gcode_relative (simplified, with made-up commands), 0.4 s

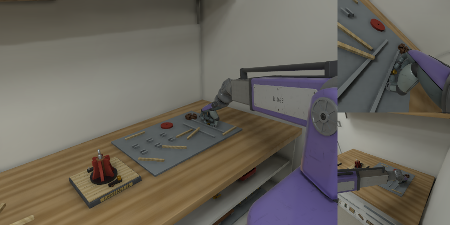R 696 -302 6, 0 0 -100, 100 2 0, 7, tips 17 29 104, 18 66 105, 6 36 87, -9 32 78, -18 32 70. Base. Camera -27 439 498, 76 -54 -37, -60 -79 -7

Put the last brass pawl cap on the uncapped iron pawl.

G91 G1 X-0.1 Y0.0 Z-1.0 A0.0 B0.0 C0.0 S0.8
M100 (thumb) -0.8 5.0 -0.1
M100 (index) 0.2 -5.2 -1.4
